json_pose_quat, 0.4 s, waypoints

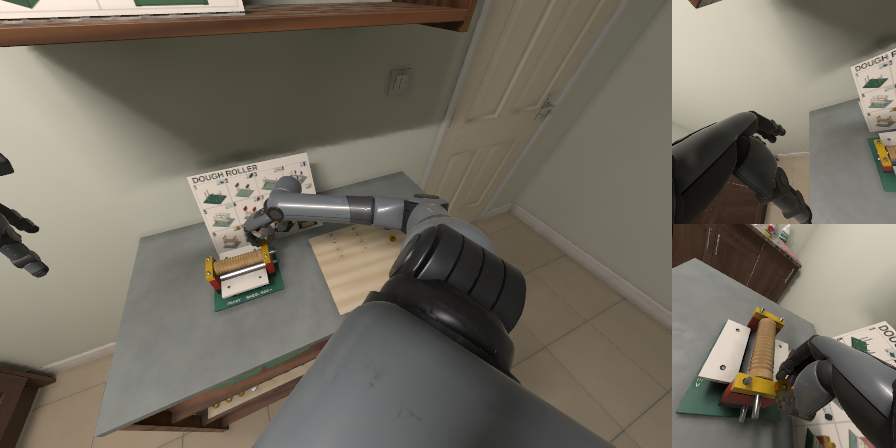R 568 -285 129, 0 1 -100, 80 60 1, 14, tips 12 32 122, 25 62 124, 6 64 124, -14 43 56. L 604 59 431, 0 0 -100, -100 0 0, 96, tips 17 13 122, 29 -106 123, 6 -107 125, -18 -107 121. Base. Head -53 47. Camera 98 -62 710, 41 -54 -73, -80 -61 0
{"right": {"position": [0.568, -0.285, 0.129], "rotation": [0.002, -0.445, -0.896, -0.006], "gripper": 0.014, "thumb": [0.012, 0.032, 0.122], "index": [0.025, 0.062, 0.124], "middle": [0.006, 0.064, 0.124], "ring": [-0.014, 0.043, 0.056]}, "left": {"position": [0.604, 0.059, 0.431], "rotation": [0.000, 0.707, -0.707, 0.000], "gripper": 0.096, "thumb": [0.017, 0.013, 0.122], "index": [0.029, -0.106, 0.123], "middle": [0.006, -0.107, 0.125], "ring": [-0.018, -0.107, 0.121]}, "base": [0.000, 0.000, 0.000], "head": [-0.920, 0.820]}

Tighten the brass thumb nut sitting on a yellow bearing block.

{"right": {"position": [0.570, -0.287, 0.130], "rotation": [-0.001, -0.568, -0.823, -0.001], "gripper": 0.000, "thumb": [0.025, 0.065, 0.107], "index": [0.024, 0.047, 0.118], "middle": [0.006, 0.045, 0.115], "ring": [-0.013, 0.043, 0.056]}, "left": {"position": [0.604, 0.058, 0.430]}}
